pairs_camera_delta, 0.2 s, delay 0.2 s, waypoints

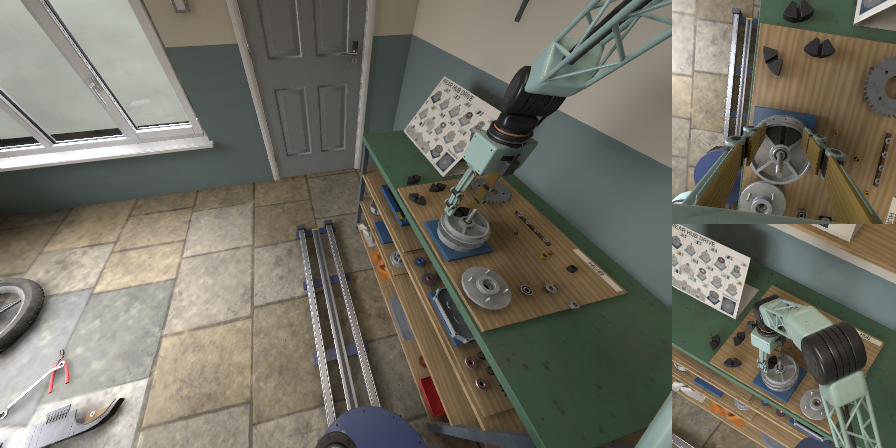R 409 -58 723, 0 63 77, 97 -17 14, 71. Camera 647, 0 -64 -77

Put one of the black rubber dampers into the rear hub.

position x=+0 y=+0 z=-1 grip=+14
